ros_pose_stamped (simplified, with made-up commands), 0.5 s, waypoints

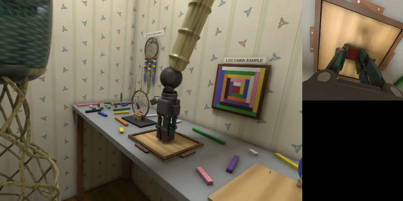R 482 -344 35, -1 -1 -100, 95 -30 0, 32. Camera -91 -620 289, 83 52 -18, 54 -84 8
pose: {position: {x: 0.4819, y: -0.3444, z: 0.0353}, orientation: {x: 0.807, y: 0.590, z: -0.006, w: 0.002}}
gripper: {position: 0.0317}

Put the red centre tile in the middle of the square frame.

pose: {position: {x: 0.4821, y: -0.3444, z: 0.0323}, orientation: {x: 0.807, y: 0.591, z: -0.005, w: 0.002}}
gripper: {position: 0.0432}
